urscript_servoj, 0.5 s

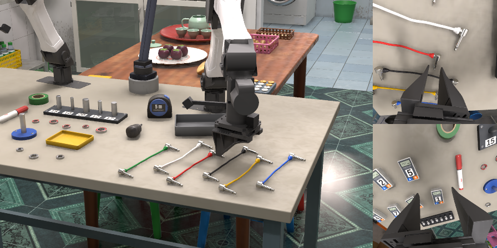R joints -1 26 72 84 88 0, 398 -297 127, -2 4 -100, 2 100 4, 75. L joints -35 32 87 64 90 52, 375 482 22, -4 -3 -100, -100 5 4, 27. Camera 1630 1112 630, -81 -47 -36, -50 87 -1
servoj([-0.0103, 0.4513, 1.2486, 1.4574, 1.5356, 0.0046]) # right
rq_move(0) # right
servoj([-0.6186, 0.5506, 1.5222, 1.1196, 1.5691, 0.9027]) # left
rq_move(165) # left

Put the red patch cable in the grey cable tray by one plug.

servoj([-0.6157, 0.5631, 1.5423, 1.0791, 1.5620, 0.9002]) # left
rq_move(215) # left
